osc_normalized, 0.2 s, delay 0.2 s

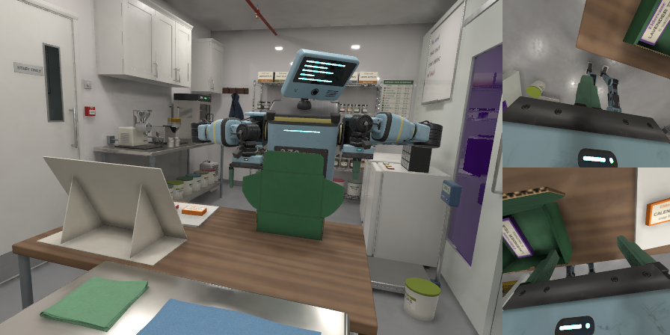R 495 -177 1006, 1 1 -100, -2 -100 -1, 110. L 365 238 1058, -1 0 -100, 0 -100 0, 0. Base. Camera 1628 86 1280, -96 -21 -17, -22 97 4

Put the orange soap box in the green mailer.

[0.003, -0.300, -0.036, -0.002, 0.004, 0.005, -0.99, 0.000, 0.000, 0.000, 0.000, 0.000, 0.000, 0.99, 0.000, 0.000, 0.000]
